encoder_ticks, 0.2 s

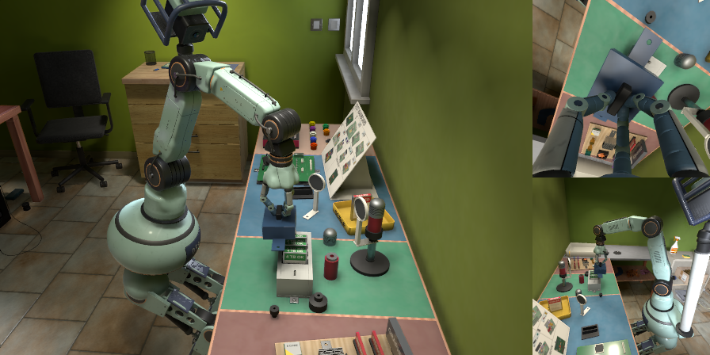R joints 30 5 93 6 72 -39, 394 -210 195, 0 0 -100, 99 12 0, 10, tips 0 -17 147, 7 8 145, -8 8 145. Torso joints 127. Base. Camera 557 -1151 820, -19 86 -48, 98 20 -2
2390,2110,3106,2121,2863,1607,10,0,-17,147,7,8,145,-8,8,145,127,0,0,2048

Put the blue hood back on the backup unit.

2380,2179,3022,2119,2873,1619,7,0,9,132,-4,-13,132,5,-11,132,127,0,0,2048
